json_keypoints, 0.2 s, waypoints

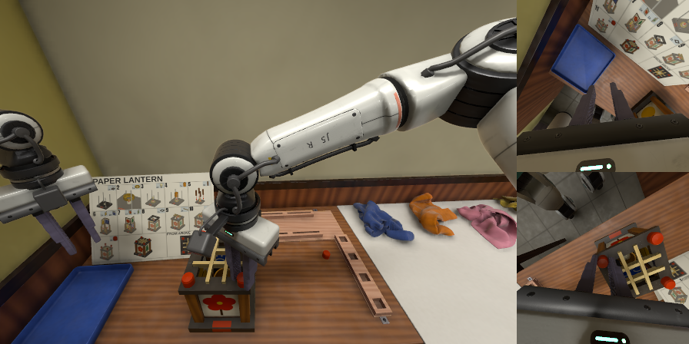R 381 -53 995, 0 1 -100, 76 65 0, 24. L 540 280 1026, -1 0 -100, 55 -84 0, 32. Base. Camera 156 -24 1374, 83 -23 -50, -27 -96 0
{"right": {"points": [381.6, -53.9, 1114.6, 364.8, -67.4, 994.6, 398.0, -39.1, 994.7]}, "left": {"points": [540.5, 280.1, 1146.3, 554.1, 258.2, 1026.3, 525.4, 301.8, 1026.4]}, "base": [0.0, 0.0, 0.000]}

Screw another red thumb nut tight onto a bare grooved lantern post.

{"right": {"points": [382.3, -53.0, 1113.4, 357.6, -61.6, 993.5, 406.4, -44.9, 993.3]}, "left": {"points": [541.3, 279.8, 1146.2, 554.8, 258.1, 1026.1, 526.3, 301.4, 1026.2]}, "base": [0.2, 0.0, 0.000]}
